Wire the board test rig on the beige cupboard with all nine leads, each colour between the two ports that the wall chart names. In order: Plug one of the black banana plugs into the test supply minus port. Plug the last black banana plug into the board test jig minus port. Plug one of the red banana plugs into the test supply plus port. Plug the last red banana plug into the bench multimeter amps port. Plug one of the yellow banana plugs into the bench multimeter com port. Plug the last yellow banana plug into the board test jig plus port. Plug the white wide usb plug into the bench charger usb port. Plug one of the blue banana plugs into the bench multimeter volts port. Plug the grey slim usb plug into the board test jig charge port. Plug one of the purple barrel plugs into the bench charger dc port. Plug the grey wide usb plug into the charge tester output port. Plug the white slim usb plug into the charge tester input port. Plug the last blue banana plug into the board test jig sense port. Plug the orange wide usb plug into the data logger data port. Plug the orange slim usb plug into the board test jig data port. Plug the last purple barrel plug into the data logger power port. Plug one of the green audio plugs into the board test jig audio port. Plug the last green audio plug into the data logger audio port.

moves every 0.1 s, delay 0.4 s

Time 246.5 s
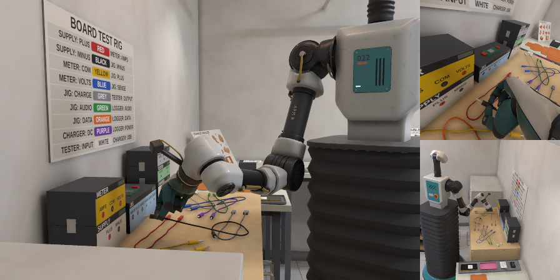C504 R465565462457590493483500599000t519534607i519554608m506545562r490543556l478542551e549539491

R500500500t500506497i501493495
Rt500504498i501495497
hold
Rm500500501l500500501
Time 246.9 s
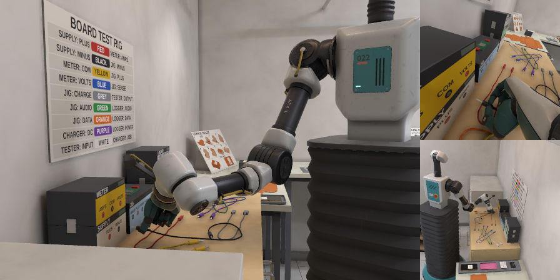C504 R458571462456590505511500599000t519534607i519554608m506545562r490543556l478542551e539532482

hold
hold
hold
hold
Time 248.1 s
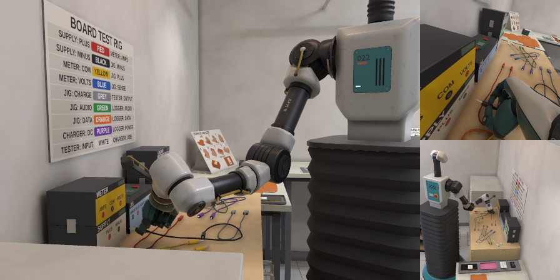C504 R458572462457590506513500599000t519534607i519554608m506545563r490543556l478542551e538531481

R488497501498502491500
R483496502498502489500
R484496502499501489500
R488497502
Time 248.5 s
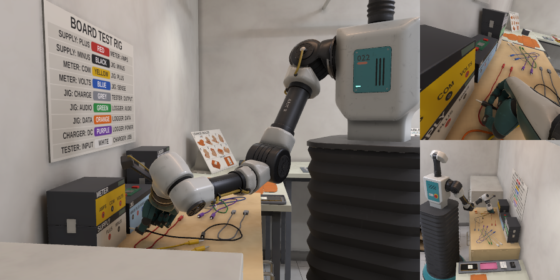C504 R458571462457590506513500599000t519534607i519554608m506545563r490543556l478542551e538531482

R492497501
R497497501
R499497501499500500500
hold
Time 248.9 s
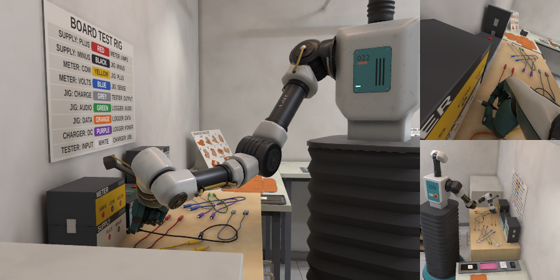C504 R453571462468595505515500599000t519534607i519554608m506545563r490543556l478542551e531525479

hold
R501498500
hold
hold
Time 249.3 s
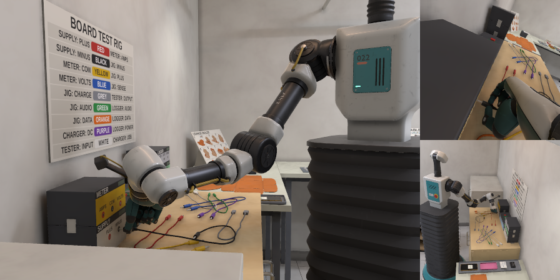C504 R451571463471595505515500599001t519534607i519554609m506545563r490543556l478542551e528523478

hold
hold
hold
hold
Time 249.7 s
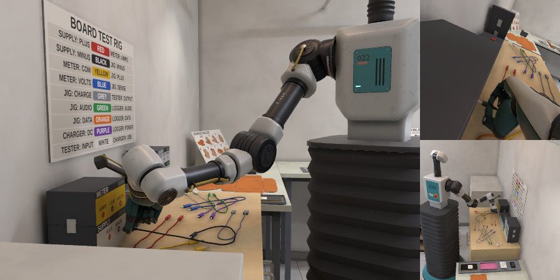C504 R450571463471596504515500599001t518534607i519554609m506545563r490543556l478542551e528523478

hold
hold
hold
Rt500505498i501493496r500500501l501500500
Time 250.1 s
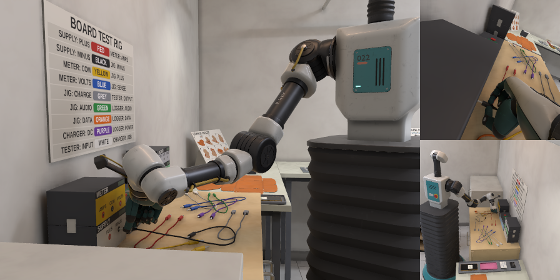C504 R450571463471596504515500599001t518534607i519554609m506545563r490543556l478542551e528523478

Rt500508496i502491494
Rt500509495i502490493
Rt500510495i502489493r500500499
R499499500
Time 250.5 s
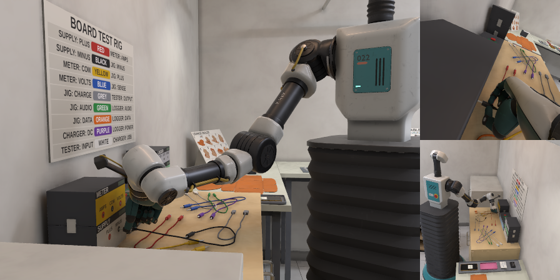C504 R450571463471596504515500599001t518534607i519554609m506545563r490543556l478542551e528523478

R497499499t501512494i500487491m500500499
R496499498t502514493i501485490
R496498499t503515492i502483488
R496498500t503517490i504482487
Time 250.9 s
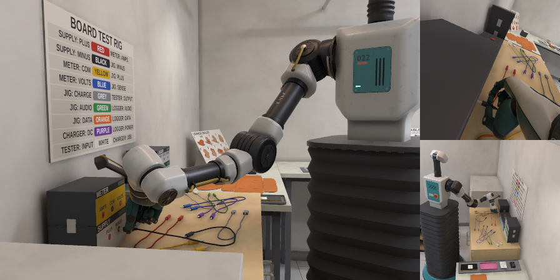C504 R451571463471596505515500599001t518534607i522554609m506545563r490543557l478542551e528523478

R495497501t504519489i505481485
R494496500t504520488
R493496500i505480484
R495496499
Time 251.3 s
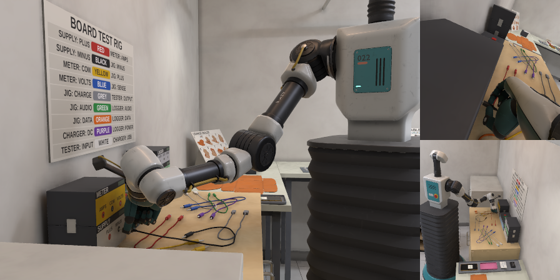C504 R450572462471596505515500599000t517535606i519554609m506545562r490543556l478541551e527522477

R494496499500500501500
R494497499
R494499500
R494498500
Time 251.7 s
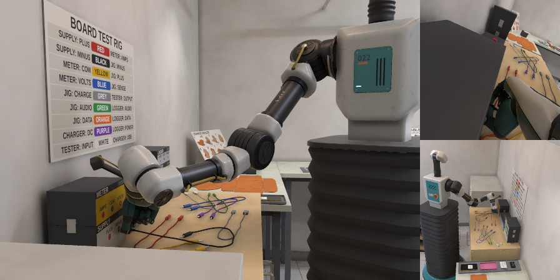C504 R448571463471596505515500599000t517535606i519554609m506545562r490543556l478541551e526521477

hold
R495497500
hold
hold
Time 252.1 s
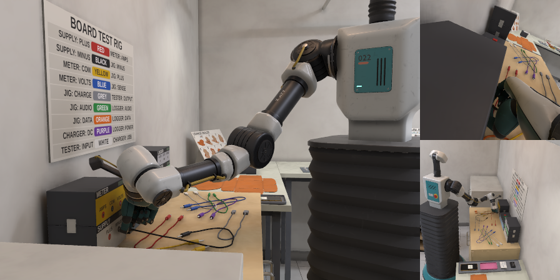C504 R448571463471596505516500599000t517535606i519554609m506545562r490543556l478541551e526520476

R495494501499500496500
R496493503499500492500
R496494503500500497500
R497497502501500506500
R497499502501500513500
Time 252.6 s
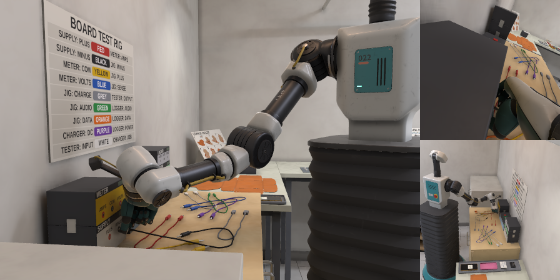C504 R448572463471596505516500599000t516535606i519554609m506545562r490543556l478541551e525520476

R497499502501500512500
R496497502500500502500
R496494501499500491500
R496494501499500492500
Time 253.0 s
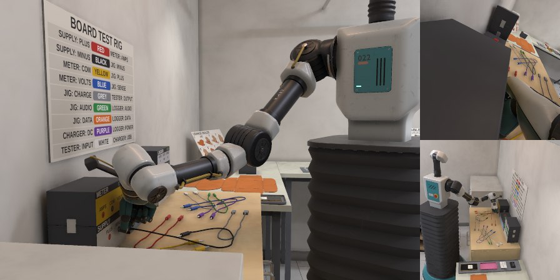C504 R448571463474596505515499599000t516535606i519554609m506545562r490543556l478541551e525520476

R497496501500500499500
hold
R499497501500500503500
hold
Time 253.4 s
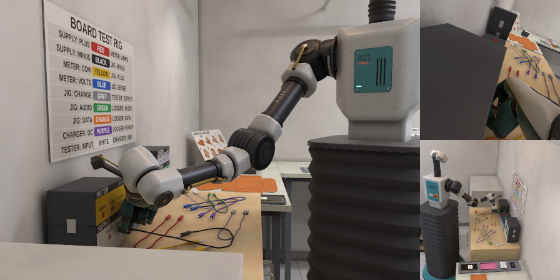C504 R447571463470595505515500599000t516535606i519554609m506545562r490543556l478541551e525521477

hold
hold
R501497502t503510495i502489493
R502497502t499500500i500499500
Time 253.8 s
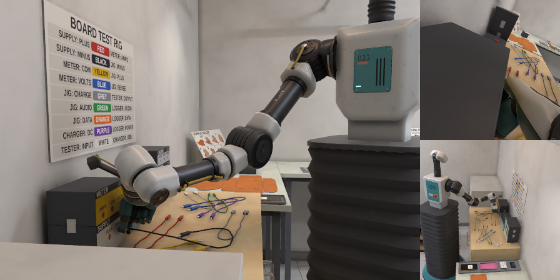C504 R447571463471596505515500599000t516535606i519554609m506545562r490543556l478541551e525520477

Rt500498500i499502500
R502497501t499496501i498504500
R502497501t501493501i499509499m500499503r500499502l500499501
R503496500t501494501m500499506r500498504l500499504
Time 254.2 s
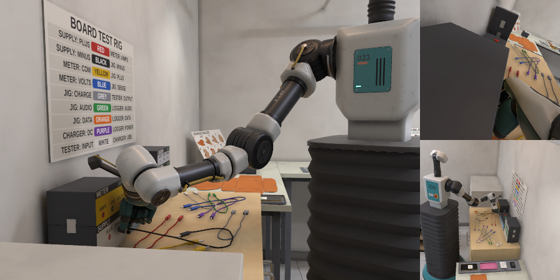C504 R447571463471595504515500599000t517535607i520554609m506545562r490543556l478541551e525521477

R503493500t501498499i499504499r500499503l500499503
R505489499t501503499m500500506r500499506l501499505
R508485499m500500506l500500503
R512484499r500499505
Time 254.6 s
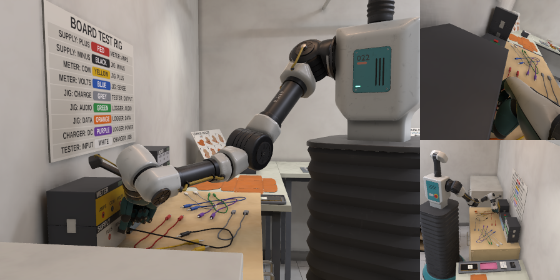C504 R447571464470595505515500599008t516529608i518560609m506544564r490542557l478541552e526521478

R519486498r500500502l500500502
R523489496t500501500m500500502r500500502
R518493497
R509496498
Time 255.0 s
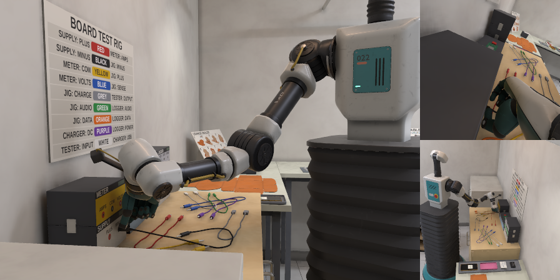C504 R449567463470595504515500599008t517530607i518563608m506544572r490541563l478540557e526522478

R503498500l501500501
hold
Rl501499501
B500504495
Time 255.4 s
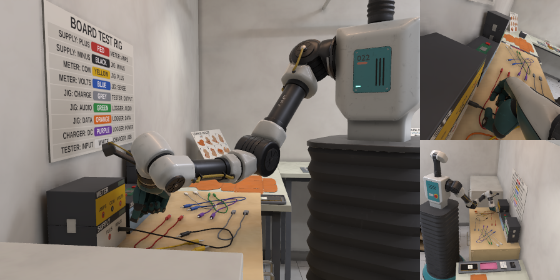C504 R455564462470595504515500599007t517532607i518563608m506544574r490540566l478540559e531526480

B499515482
B497529466
B496539455
B497539454
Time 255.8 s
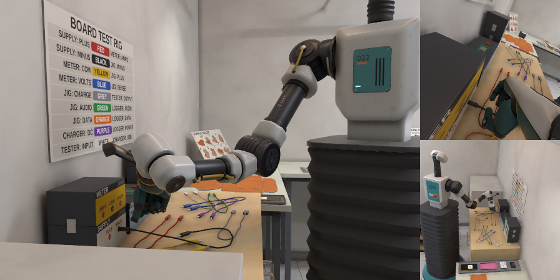C504 R455564462470595505515500599007t517532607i518563608m506544574r490540566l479539560e531526480

B498531464
B498516481
hold
hold
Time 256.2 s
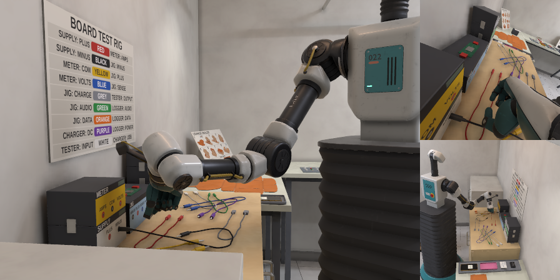C504 R464564471471595507525500597007t517532607i518563608m506544574r490540566l479539560e540526481

hold
hold
hold
hold
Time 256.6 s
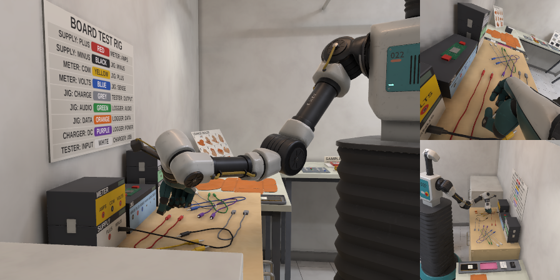C504 R469564475471595509530500596007t517532607i518563608m506544574r490540566l479539560e546526482

hold
hold
hold
hold
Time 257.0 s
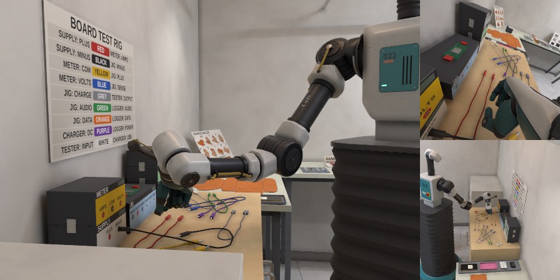C504 R469564475471595509530500596007t517532607i518563608m506544574r490540566l479539560e546526482

hold
R507500501500493501500
R512502504501485502500
R518503508501477504500
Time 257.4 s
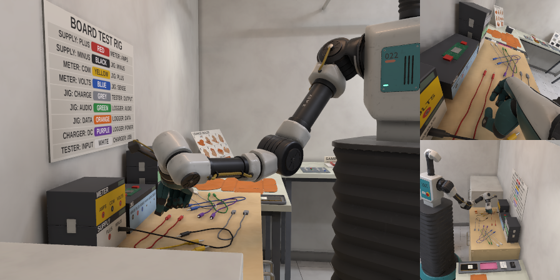C504 R468564475472595509530500596007t517532607i518563608m506544574r490540566l479539560e546526482

R521501509500473505500
R523500510500470505500
R523500510500469505500
R522500510500469505500
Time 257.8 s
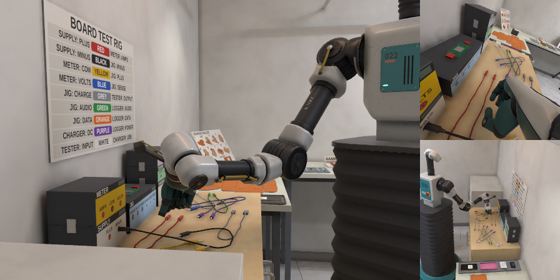C504 R471565476469595506518500598007t517532607i518563608m506544574r490540566l479539560e549529484

R521500509499470505500
R520504508498472505500
R518509507498475504500
R514512506498481503500
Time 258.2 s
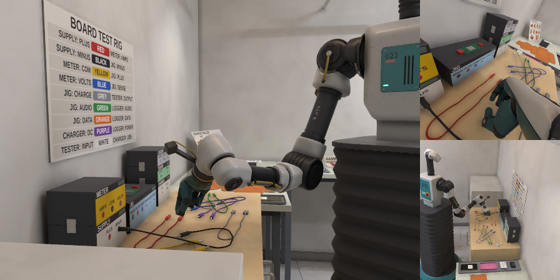C504 R479566479464593492479500598007t517532607i518563608m506544574r490540566l479539560e565539498

R509511503499487502500
R505507501499493501500
hold
hold
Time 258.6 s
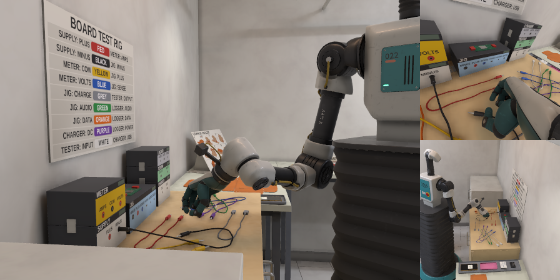C504 R485568482464591478447500585007t517532607i518563608m506544574r490540566l479539560e578542516

hold
hold
hold
hold
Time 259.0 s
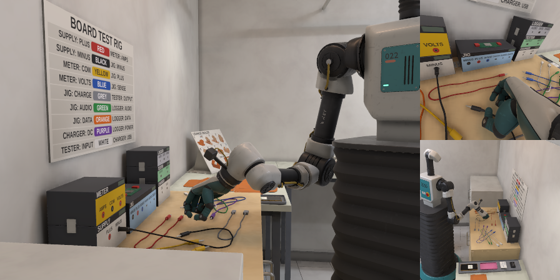C504 R487571483465590473439500580007t517532607i518563608m506544574r490540566l479539560e583542523

R500499499
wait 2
R496507494500496500500t500497500i500502500
R492515490500492500500
R489521488500490500500
R490521489500492500500
R493517492500495500500
R497512495
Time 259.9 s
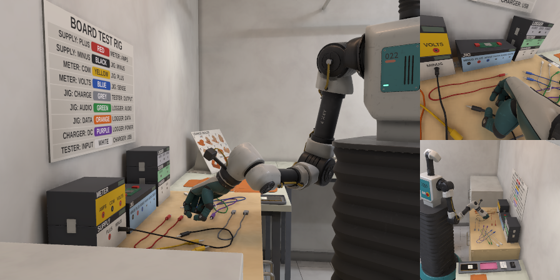C504 R487571482465590473439500579007t517531607i518563608m506544574r490540566l479539560e582542523

R500506497
hold
hold
hold
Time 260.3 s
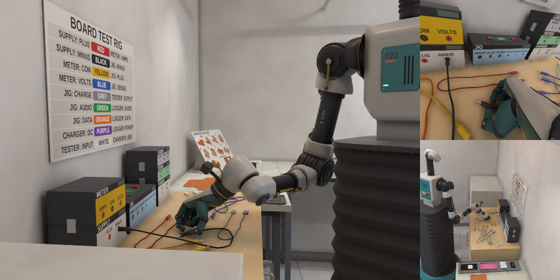C504 R483579478469590469431500572010t517529607i518565608m506544574r490540566l479539560e581542522

Rt500504500i500495500
hold
hold
Rt500503500i501496500
Ri500496501
